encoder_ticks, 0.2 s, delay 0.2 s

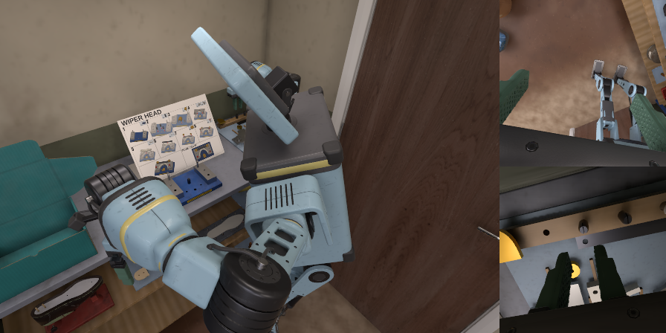R joints 125 105 -107 74 86 -89 19, 237 -760 968, 0 0 -100, -76 -66 0, 26. L joints -4 123 38 114 123 -88 41, 385 340 1184, 0 0 -100, 0 -100 0, 110. Torso joints 471. Base. Camera 133 712 1770, 1 -77 -64, -100 -4 3
3467,3242,836,2894,3026,1039,2266,26,2005,3449,2485,3344,3446,1043,2509,110,471,0,0,2048

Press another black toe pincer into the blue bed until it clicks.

3454,3204,766,2826,3065,1118,2236,26,2008,3448,2486,3343,3447,1041,2509,110,470,0,0,2048
